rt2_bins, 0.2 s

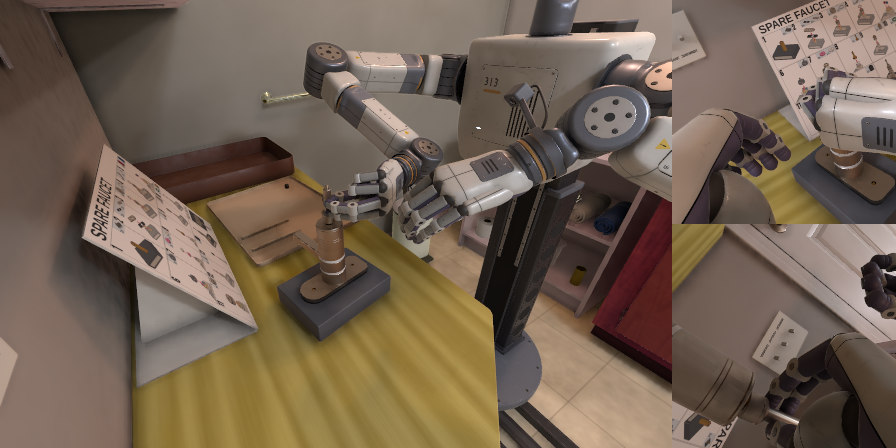R 571 8 1066, 93 -36 -1, 36 93 4, 6, tips 13 36 124, 25 55 125, 7 57 125, -10 43 56, -22 41 51. L 476 130 1063, 16 -43 -89, -94 21 -27, 60, tips 15 -9 124, 21 -84 126, 4 -84 126, -12 -85 121, -28 -87 109. Base. Camera 781 407 1314, -40 -74 -54, -86 51 -6

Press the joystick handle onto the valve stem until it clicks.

0 128 129 129 128 128 128 255 128 128 128 128 128 128 128 128 128 128 128 128 128 128 128 128 128 128 128 128 128 95 128 128 128 128 128 128 128 128 128 128 128 128 128 128 128 128 128 128
